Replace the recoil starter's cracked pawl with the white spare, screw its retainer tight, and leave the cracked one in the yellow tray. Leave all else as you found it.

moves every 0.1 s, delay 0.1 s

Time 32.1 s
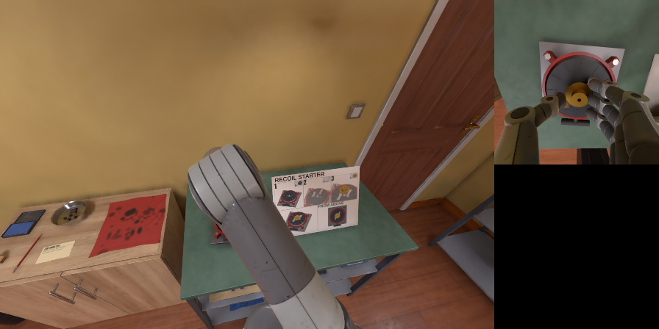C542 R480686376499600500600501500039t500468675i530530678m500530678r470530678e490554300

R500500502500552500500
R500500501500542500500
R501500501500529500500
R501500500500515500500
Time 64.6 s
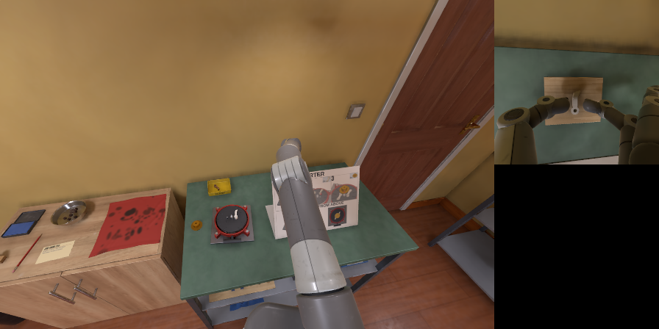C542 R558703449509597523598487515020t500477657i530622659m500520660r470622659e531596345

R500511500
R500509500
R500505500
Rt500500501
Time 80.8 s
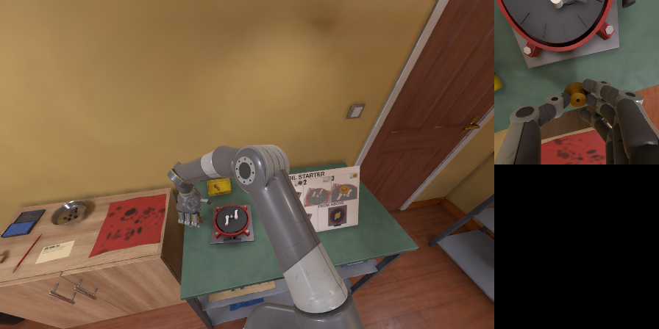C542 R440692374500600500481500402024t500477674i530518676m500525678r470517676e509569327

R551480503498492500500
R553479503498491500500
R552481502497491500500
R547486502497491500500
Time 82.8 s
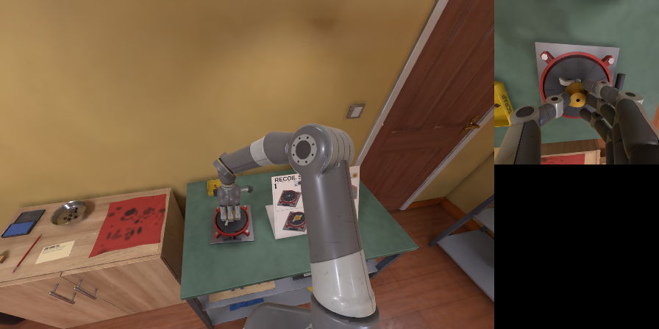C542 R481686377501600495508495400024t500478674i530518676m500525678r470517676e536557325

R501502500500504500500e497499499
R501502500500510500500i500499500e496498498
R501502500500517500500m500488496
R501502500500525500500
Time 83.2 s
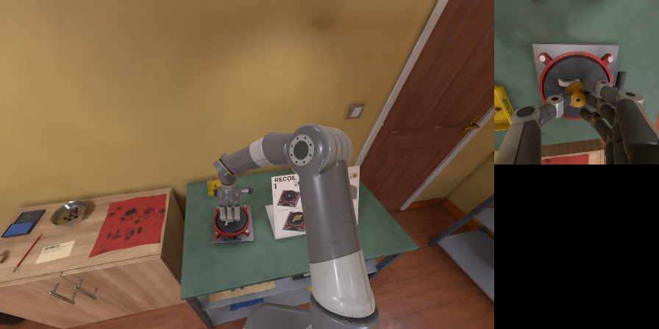C542 R481686377500600495501495400024t500478675i530518676m500525678r470517676e535556325

R501502500499537500500
R501502499499548500500
R501502499500553500500
R501503499500554500500
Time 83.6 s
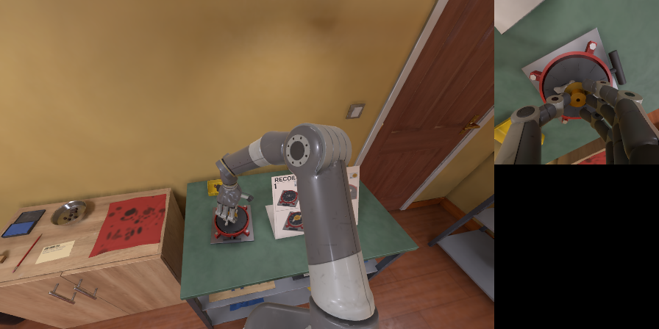C542 R481686377497600495449495414024t500478675i530518676m500525678r470517676e532554322

R501502498500553501500
R500502498500553501500
R500503498499554500500
R499503498499553500500
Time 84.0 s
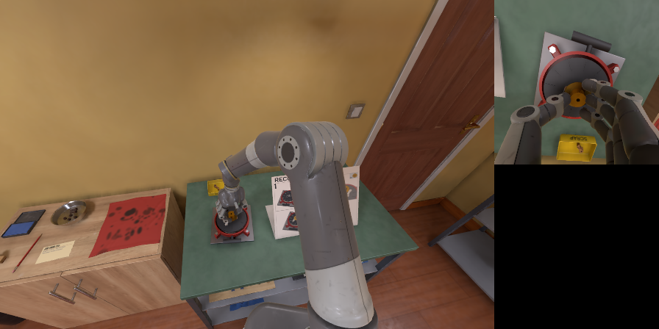C542 R481686376495600500401495489024t500478675i530518676m500525678r470517676e525550316

R499503499500553500500e477495487
R499503499500553500500
R498502499500554501500
R498502499501554501500
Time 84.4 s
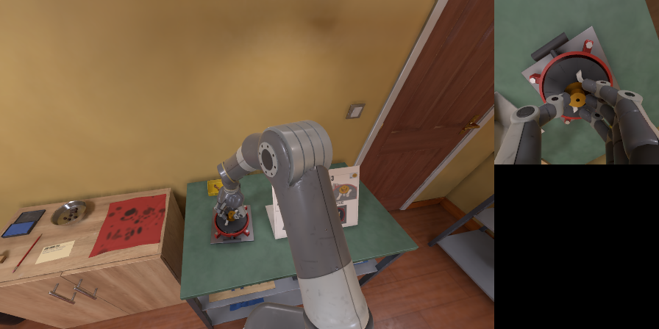C542 R481686376496600503418495557024t500478675i530518676m500525678r470517676e518548312

R498503499501554500500
R498503500500554500500
R498503501500556500500
R498503501500556500500
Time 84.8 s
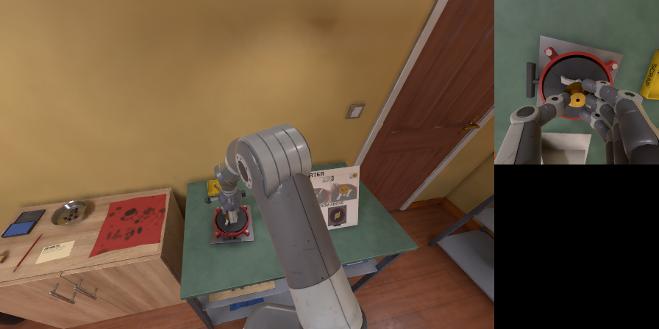C542 R481686376499600505488495599024t500478675i530518676m500525678r470517676e508548307

R498503501501556499500
R498503501501556499500
R498503502501556500500
R499503502500556500500
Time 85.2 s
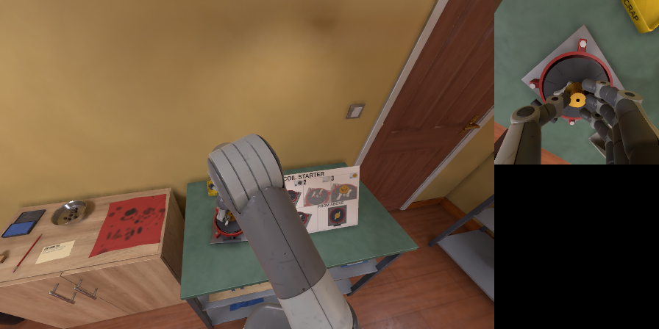C542 R480686376503600504568495573024t500478675i530518676m500525678r470517676e497551303

R499503502500556499500e472515492
R500502502500556499500
R500503502500556499500
R501503502500556499500
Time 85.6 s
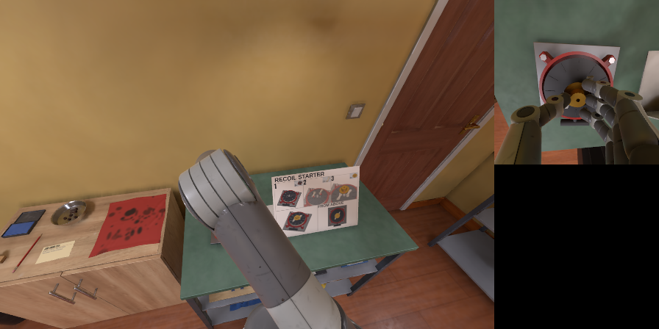C542 R480686376505600500600495496024t500478675i530518676m500525678r470517676e487556300

R501503502500556499500
R501503501500556499500
R501502501499550499500
R501502501499538500500
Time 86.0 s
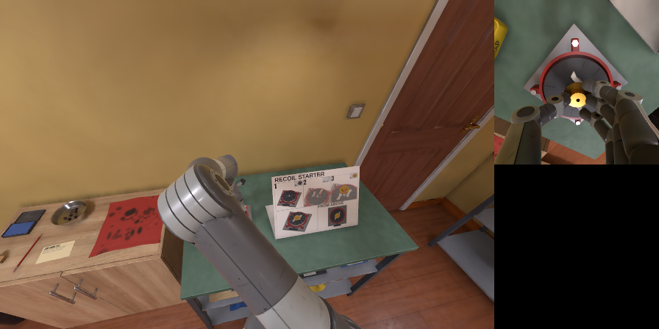C542 R480687377503600496554495416024t500478675i530518676m500525678r470517676e476564297

R501503500500524500500
R501502500500511500500m500486496r500499500
hold
hold
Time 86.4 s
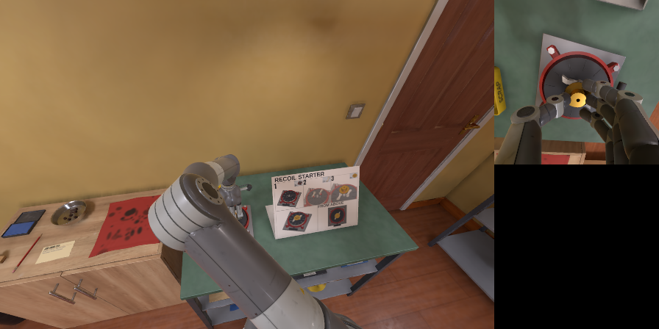C542 R481687377501600495527495404024t500478675i530518676m500525678r470517676e475566296

R500500500500500500500
hold
hold
hold
R500500500
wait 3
R500501500500498500500t500505499m500490497
R500503500499495499500t500502500m500497499
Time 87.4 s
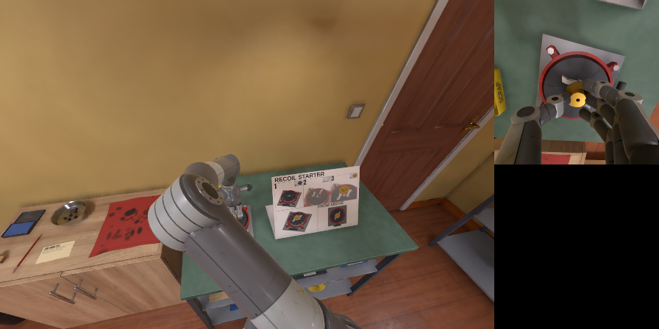C542 R481686377501600496528496404024t500478675i530518676m500525678r470516676e475566296

R500503500499492499500t500499500i500501500m500501500r500501500
R499503500499488500500t500497500i500502500m500502500r500502500
R499503499499480500500t500495500i500504500m500503500r500504500
R499502498500472500500t500494501i500505500m500503500r500505500
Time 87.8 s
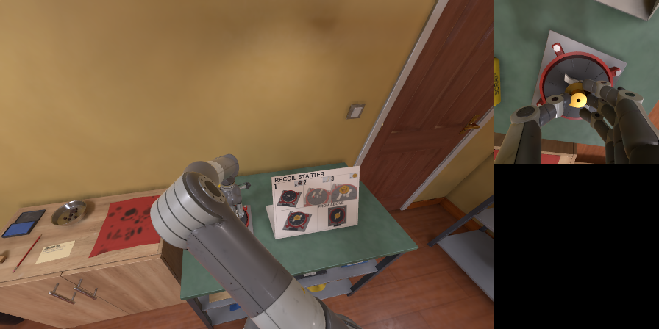C542 R480687377502600495542495409026t500478674i530519676m500527678r470517676e475565297

R499502498500461500500t500489502i500508501m500505500r500510501
R499501498500450500500t500492501i500508502m500503500r500509502
R500500498500446501500t500495501r500507502
R500500498500446501500i500504501r500504501
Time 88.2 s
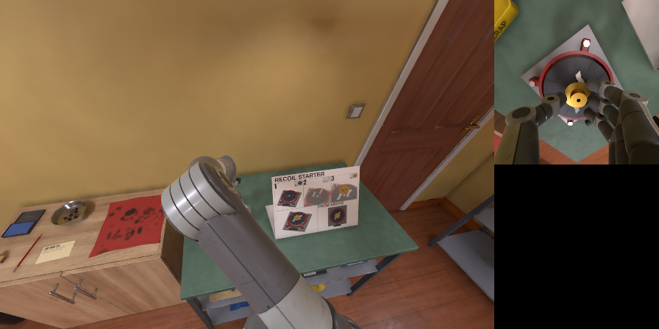C542 R480687376505600498589494455038t500469676i530527677m500530678r470527677e481561298

R500500499500446501500
R500500498500446501500r500502500
R501500498500446502500
R501498499499445502500m500499500
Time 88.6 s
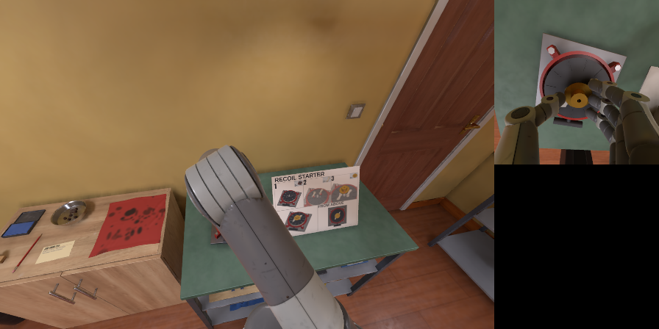C542 R480687375504600502593496537041t500468676i530529678m500533678r470530678e490554300

R501498499499445501500m500497500
R502499499499446501500
R502499500498446501500
R502500500498446501500
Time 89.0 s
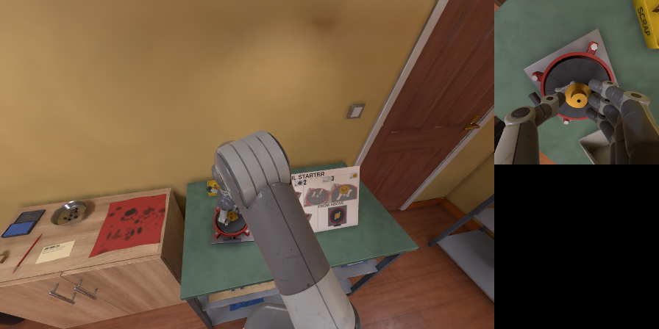C542 R480687375501600502533498594040t500468676i530530678m500531678r470530678e501550305

R502500501499446500500
R502499500499446500500
R502499501499446500500
R502500502499446500500
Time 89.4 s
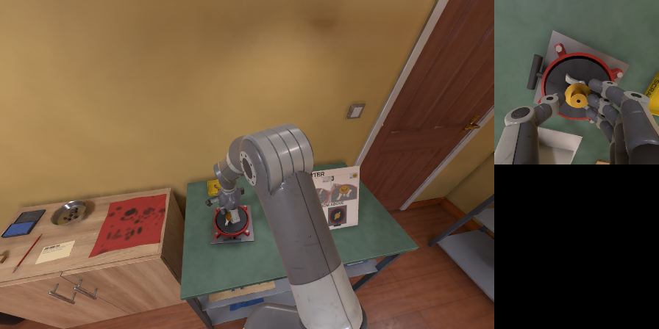C542 R481686375500600501451499587039t500468676i530530678m500530678r470530678e511549310

R502501502499446500500
R501500502500446500500e514502508
R500500501500446500500
R500500501500446500500
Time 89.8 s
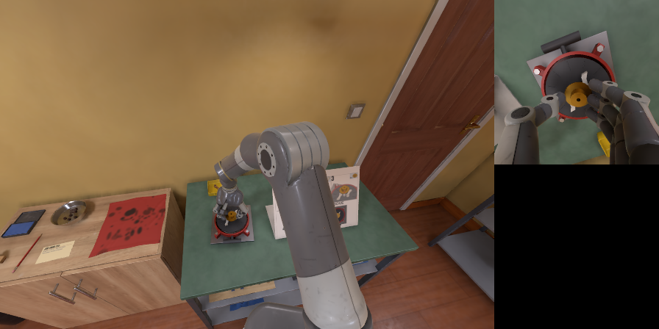C542 R482687376500600500400500510039t500468676i530530678m500530678r470530678e520550315

R500500502500446500500
R500500502500446500500
R499500501500445500500
R499500501500446500500
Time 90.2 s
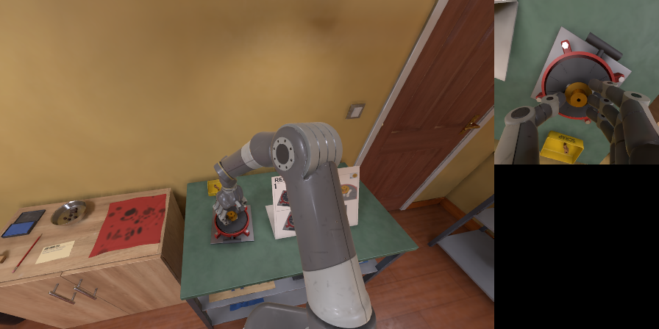C542 R481687377500600500420500440039t500468676i530530678m500530678r470530678e526551318

R499500501500446500500
R498500501500448500500
R499500501500458500500
R499500500499471500500
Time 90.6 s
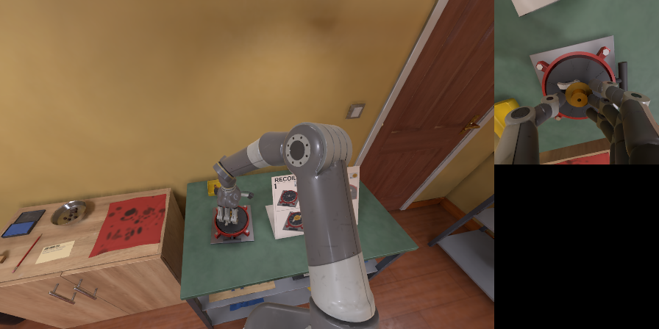C542 R481686377500600500489500401039t500468676i530530678m500530678r470530678e533554322

R499500500500486501500
R500500500500496501500
R501500499500500500500
R500500500
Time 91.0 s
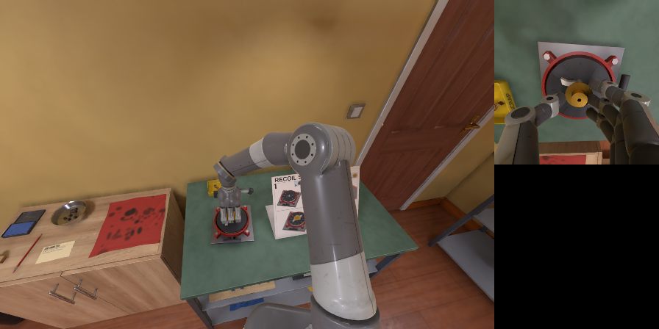C542 R481687377500600500509500400039t500468676i530530678m500530678r470530678e535555323

hold
Rt500505500i500496500m500495500r500496500
R501500500500501500500t500512500i500488500m500488500r500488500
R500500500500502500500t500512500m500487500r500488500
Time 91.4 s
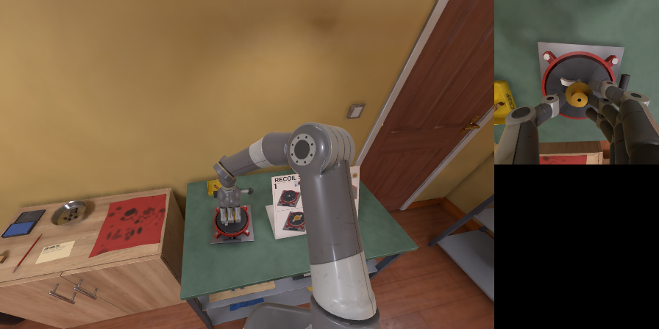C542 R481687377500600500508500400035t500470676i530528678m500528678r470528678e535555323

R500500500500504500500t500501499i500501500m500498499r500501500
R500500501500506500500t500502498i500503499m500497498r500503499
R500501502500510500500t500507495i500500498m500494496r500500498
R501500501500516500500t500513495i500495498m500491497r500495498
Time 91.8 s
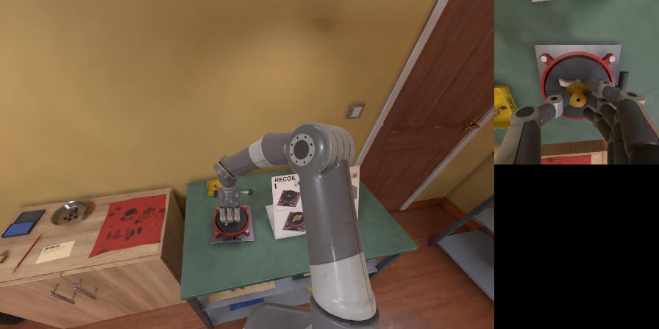C542 R481687377500600500500500400026t500477675i530524677m500526679r470524678e535554323

R501499500501531500500m500491497
R501499500500546500500t500511496i500495499m500488497r500494499
R501499499500553500500i500496499m500486496e483493491
R501499499500554500500t500511496i500496499r500496499
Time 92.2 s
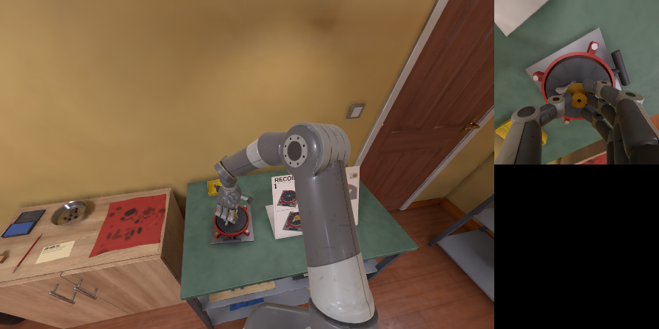C542 R481687377500600500439500421023t500481673i530517676m500527678r470517676e529552320

R500500498500554500500
R500499498500554500500i500498500m500485496
R500499498500554499500
R499500498500555499500r500499500
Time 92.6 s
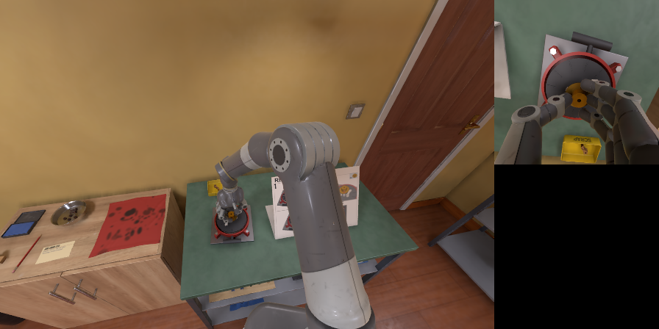C542 R482687376499600500401499483023t500481674i530515675m500527678r470515675e524551317

R499500498500556500500t500512496
R499500499500556500500
R498500499500556500500
R498500499500556500500
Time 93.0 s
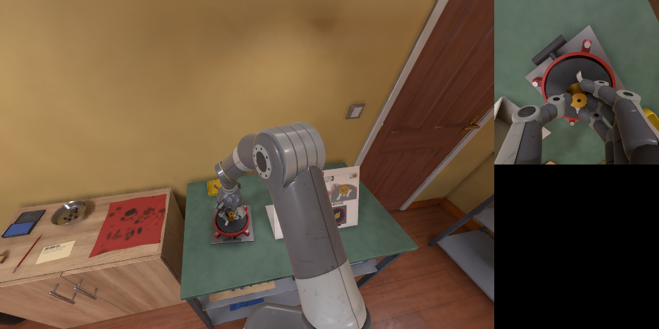C542 R482687375500600500424500565022t500480674i530514675m500526678r470515675e516549313

R498500500500556500500e477501489
R497500500500557499500
R497500500500556499500
R498500501500556500500
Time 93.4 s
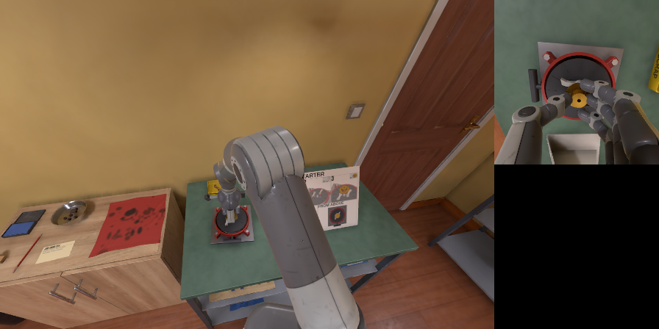C542 R481687375500600500502500600022t500481674i530514675m500526678r470514675e507549308

R498500502500556500500
R498500502500556500500
R499500502500556500500
R499500502500556500500i500499500m500484496r500499500
